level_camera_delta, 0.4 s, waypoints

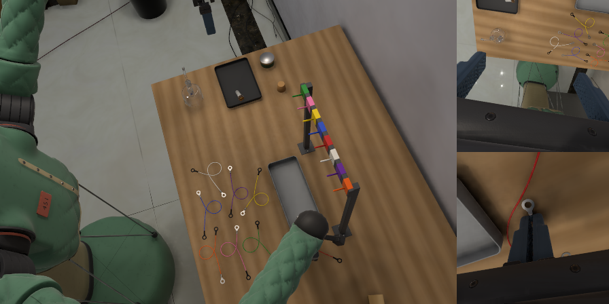R 40 1319 334, -9 100 -1, 9 0 -100, 3. L -160 781 776, 0 100 0, 18 0 -98, 110. Camera 2136, -12 89 45, 99 14 0

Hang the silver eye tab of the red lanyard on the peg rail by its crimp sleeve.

R482429481500542500497 L499499500500500500500
